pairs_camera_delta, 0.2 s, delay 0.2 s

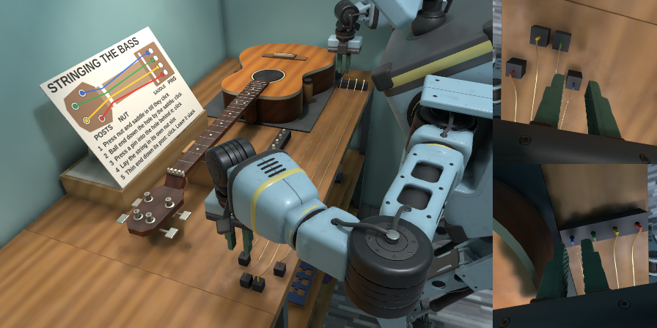R 359 -349 1478, 10 78 62, 91 17 -37, 16. L -13 165 812, 6 82 58, -91 -19 36, 24. Base. Camera 676, -8 -81 -59

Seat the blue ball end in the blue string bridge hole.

R: position x=-1 y=+21 z=+17 | L: position x=+6 y=+16 z=+33 grip=-9
